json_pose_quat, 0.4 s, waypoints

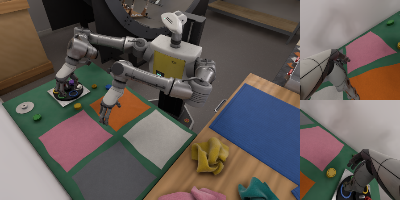R 624 -343 918, 0 0 -100, 98 -19 0, 51, tips 13 18 134, 26 84 136, 7 85 136, -11 44 71. L 624 -72 905, 0 0 -100, -100 0 0, 104, tips 9 10 133, 25 -112 135, 7 -113 135, -11 -113 131. Base. Camera 1041 351 1593, -62 -32 -71, -50 86 6
{"right": {"position": [0.624, -0.343, 0.918], "rotation": [0.001, -0.772, -0.636, 0.000], "gripper": 0.051, "thumb": [0.013, 0.018, 0.134], "index": [0.026, 0.084, 0.136], "middle": [0.007, 0.085, 0.136], "ring": [-0.011, 0.044, 0.071]}, "left": {"position": [0.624, -0.072, 0.905], "rotation": [0.000, -0.707, 0.707, 0.002], "gripper": 0.104, "thumb": [0.009, 0.010, 0.133], "index": [0.025, -0.112, 0.135], "middle": [0.007, -0.113, 0.135], "ring": [-0.011, -0.113, 0.131]}, "base": [0.000, 0.000, 0.000]}

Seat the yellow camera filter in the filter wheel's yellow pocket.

{"right": {"position": [0.641, -0.299, 0.878], "rotation": [0.001, -0.772, -0.636, -0.001], "gripper": 0.052, "thumb": [0.014, 0.018, 0.134], "middle": [0.007, 0.084, 0.136]}, "left": {"position": [0.623, -0.072, 0.905], "rotation": [0.000, -0.707, 0.707, 0.001]}}
